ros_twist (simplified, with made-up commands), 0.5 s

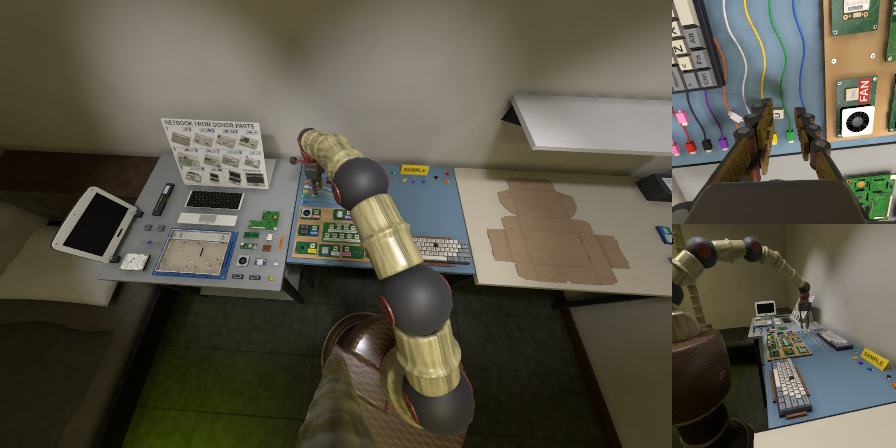R 527 581 72, -1 -1 -100, -95 -32 1, 26. Base. Camera 34 230 915, 40 20 -90, 46 -89 0

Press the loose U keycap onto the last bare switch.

twist: {linear: {x: 0.005, y: 0.033, z: -0.055}, angular: {x: 0.00, y: 0.00, z: -0.02}}
gripper: {position: 0.026}
cmd_vel: {linear: {x: 0.000, y: 0.000}, angular: {z: 0.000}}
